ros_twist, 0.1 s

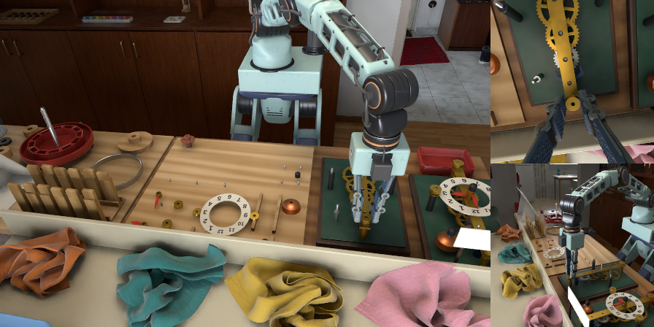R 641 293 98, 0 0 -100, -11 99 0, 24. Base. Camera 1243 195 681, -77 -20 -61, -21 98 -6

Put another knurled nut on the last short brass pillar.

twist: {linear: {x: -0.001, y: 0.006, z: 0.000}, angular: {x: 0.01, y: 0.00, z: -2.24}}
gripper: {position: 0.013}
cmd_vel: {linear: {x: 0.000, y: 0.000}, angular: {z: 0.00}}
